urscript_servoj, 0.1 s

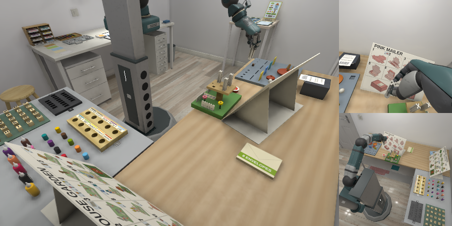R joints 92 52 68 18 34, 61 -757 1071, 33 -17 -93, -48 -88 -1, 3, tips 15 36 124, 16 61 125, 7 45 63. Torso joints 748. Base. Camera -862 -1003 1357, 60 51 -62, 63 -77 -2
servoj([1.6108, 0.9141, 1.1917, 0.3117, 0.5934])
rq_move(248)
set_thumb([0.015, 0.036, 0.124])
set_index([0.016, 0.061, 0.125])
set_middle([0.007, 0.045, 0.063])
set_torso([0.748])
set_base([0.000, 0.000, 0.0000])

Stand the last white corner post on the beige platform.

servoj([1.6069, 0.9140, 1.1920, 0.3113, 0.5947])
rq_move(254)
set_thumb([0.016, 0.043, 0.122])
set_index([0.017, 0.054, 0.123])
set_base([0.011, 0.000, -0.0139])
